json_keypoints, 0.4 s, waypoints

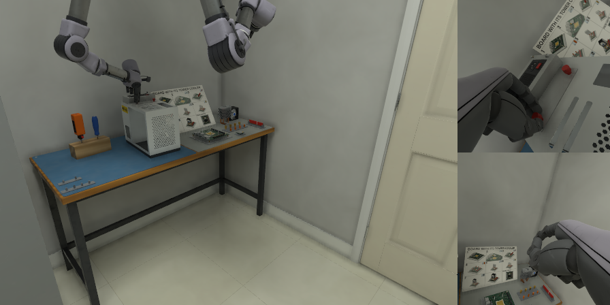R 418 -140 1331, 13 60 -79, 75 46 47, 0, tips 33 78 95, 26 110 121, 5 40 64, -11 38 58, -27 36 55. L 301 411 1023, 4 17 -99, -70 -70 -15, 5, tips 14 -37 124, 21 -58 126, 5 -56 126, -12 -41 57, -28 -39 52. Base. Camera -707 -829 1353, 78 50 -38, 54 -84 1
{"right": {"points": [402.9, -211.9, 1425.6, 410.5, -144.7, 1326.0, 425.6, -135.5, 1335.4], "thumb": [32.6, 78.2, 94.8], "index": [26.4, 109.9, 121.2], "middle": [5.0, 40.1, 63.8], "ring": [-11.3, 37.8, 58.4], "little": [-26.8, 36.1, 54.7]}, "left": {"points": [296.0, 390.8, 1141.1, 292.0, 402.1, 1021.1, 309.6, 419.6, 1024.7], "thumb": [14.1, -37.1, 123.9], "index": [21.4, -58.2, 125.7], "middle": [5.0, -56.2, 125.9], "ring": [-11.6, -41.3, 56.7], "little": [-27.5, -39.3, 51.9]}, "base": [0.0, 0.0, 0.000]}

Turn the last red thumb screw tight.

{"right": {"points": [403.1, -212.4, 1425.6, 410.9, -145.4, 1325.9, 426.0, -136.1, 1335.3], "thumb": [32.8, 78.2, 94.8], "index": [26.0, 110.0, 121.1], "middle": [5.0, 40.2, 64.0], "ring": [-11.1, 37.9, 58.3], "little": [-26.6, 35.4, 55.3]}, "left": {"points": [294.5, 389.3, 1141.0, 290.5, 409.5, 1022.3, 310.4, 409.3, 1023.3], "thumb": [16.2, -47.9, 120.6], "index": [20.4, -48.7, 122.3], "middle": [5.0, -48.9, 121.9], "ring": [-11.5, -41.7, 56.1], "little": [-27.4, -39.6, 51.4]}, "base": [-0.2, 0.5, -0.001]}
